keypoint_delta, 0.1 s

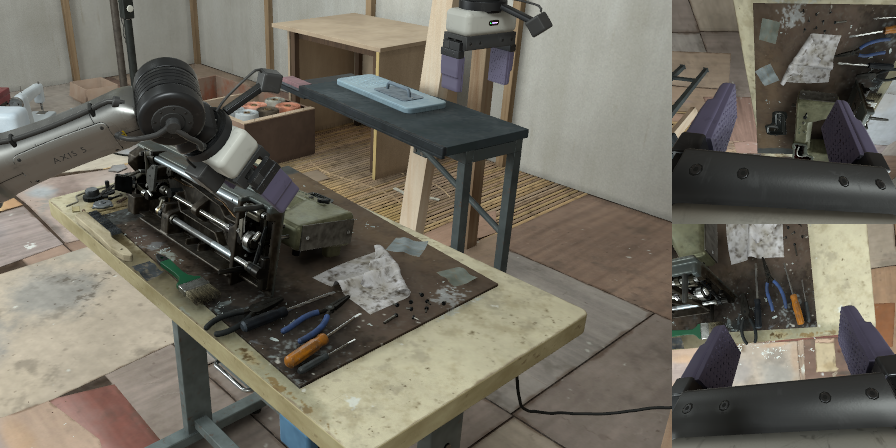R -97 340 837, 49 74 45, 68 0 -73, 94. L 216 257 1067, 0 100 0, -86 0 -51, 82. Camera 640, 0 43 90, 100 -1 0

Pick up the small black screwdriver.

R500500500 L475531480530500529470500471
